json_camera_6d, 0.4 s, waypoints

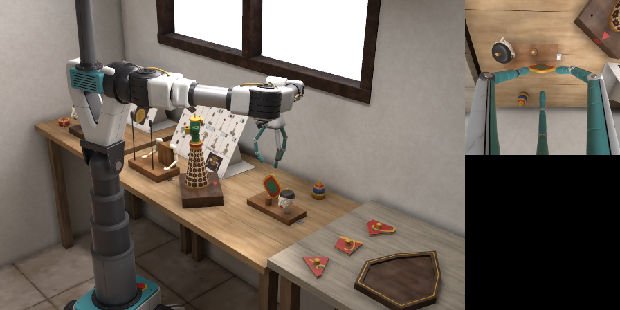R 152 22 2164, -1 91 41, -24 -40 88, 66, tips 0 -39 200, 34 20 199, -34 20 199. Base. Camera 1104, 0 -91 -42
{"arm": {"position": [0.152, 0.022, 2.164], "rotation": [-0.971, 0.090, -0.223, -0.240, -0.404, 0.883], "gripper": 0.066, "thumb": [0.000, -0.039, 0.200], "index": [0.034, 0.020, 0.199], "middle": [-0.034, 0.020, 0.199]}, "base": [0.000, 0.000, 0.000]}

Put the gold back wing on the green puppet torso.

{"arm": {"position": [0.155, 0.046, 2.173], "rotation": [-0.975, 0.094, -0.203, -0.224, -0.410, 0.884], "gripper": 0.066, "thumb": [0.000, -0.039, 0.200], "index": [0.034, 0.020, 0.200], "middle": [-0.034, 0.019, 0.199]}, "base": [0.000, 0.000, 0.000]}
